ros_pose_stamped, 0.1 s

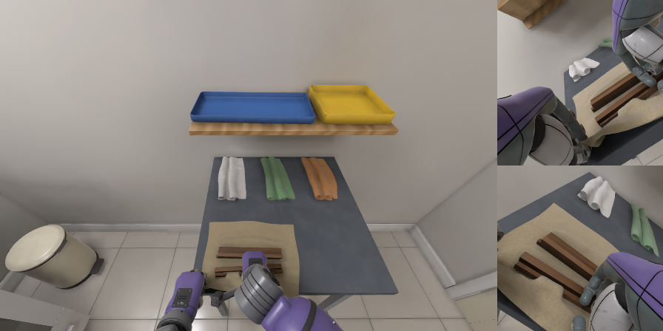R 292 -5 12, -14 0 -99, 99 0 -14, 7, tips 17 31 106, 18 62 108, 6 43 74, -10 40 66. L 268 129 25, 26 0 -97, -97 0 -26, 0, tips 16 -44 122, 21 -57 125, 4 -55 124, -13 -52 122. Base. Head 0 45. Camera 132 0 631, 71 0 -70, 0 -100 0
right_pose: {position: {x: 0.2923, y: -0.0045, z: 0.0118}, orientation: {x: -0.705, y: -0.706, z: 0.050, w: 0.050}}
right_gripper: {position: 0.0071}
right_thumb: {thumb_x: 0.0174, thumb_y: 0.0308, thumb_z: 0.1064}
right_index: {index_x: 0.0178, index_y: 0.0625, index_z: 0.1080}
right_middle: {middle_x: 0.0062, middle_y: 0.0433, middle_z: 0.0741}
right_ring: {ring_x: -0.0100, ring_y: 0.0403, ring_z: 0.0662}
left_pose: {position: {x: 0.2681, y: 0.1288, z: 0.0250}, orientation: {x: -0.701, y: 0.701, z: -0.094, w: 0.092}}
left_gripper: {position: 0.0000}
left_thumb: {thumb_x: 0.0159, thumb_y: -0.0438, thumb_z: 0.1222}
left_index: {index_x: 0.0210, index_y: -0.0571, index_z: 0.1251}
left_middle: {middle_x: 0.0041, middle_y: -0.0553, middle_z: 0.1240}
left_ring: {ring_x: -0.0127, ring_y: -0.0521, ring_z: 0.1219}
base: {forward: 0.0000, left: 0.0000, turn_left: 0.000}
head: {pan: -0.001, tilt: 0.780}

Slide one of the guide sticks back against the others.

right_pose: {position: {x: 0.2923, y: -0.0045, z: 0.0098}, orientation: {x: -0.705, y: -0.706, z: 0.050, w: 0.050}}
right_gripper: {position: 0.0052}
right_thumb: {thumb_x: 0.0174, thumb_y: 0.0318, thumb_z: 0.1064}
right_index: {index_x: 0.0178, index_y: 0.0615, index_z: 0.1080}
right_middle: {middle_x: 0.0062, middle_y: 0.0443, middle_z: 0.0741}
right_ring: {ring_x: -0.0100, ring_y: 0.0393, ring_z: 0.0662}
left_pose: {position: {x: 0.2681, y: 0.1291, z: 0.0248}, orientation: {x: -0.701, y: 0.701, z: -0.094, w: 0.092}}
left_thumb: {thumb_x: 0.0167, thumb_y: -0.0517, thumb_z: 0.1192}
left_index: {index_x: 0.0205, index_y: -0.0504, index_z: 0.1228}
left_middle: {middle_x: 0.0042, middle_y: -0.0542, middle_z: 0.1233}
left_ring: {ring_x: -0.0127, ring_y: -0.0520, ring_z: 0.1220}
base: {forward: -0.0002, left: 0.0000, turn_left: 0.000}
